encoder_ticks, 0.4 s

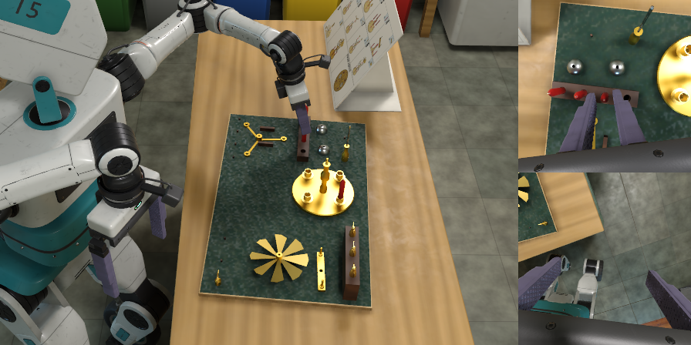R joints 153 32 -122 89 -40 99 -134, 398 -187 1197, 0 0 -100, 0 -100 0, 128. L joints 122 91 -114 109 -99 91 55, 402 516 949, 19 15 -97, 61 -79 0, 26. Torso joints 331. Base. Camera 888 -716 2137, -31 62 -72, 88 47 2
3785,2410,656,3062,1590,3177,524,128,3441,3085,755,3292,916,3078,2677,26,331,0,0,2048

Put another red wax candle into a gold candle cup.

3785,2410,656,3062,1590,3177,524,128,3417,3090,742,3296,902,3044,2683,8,331,0,0,2048
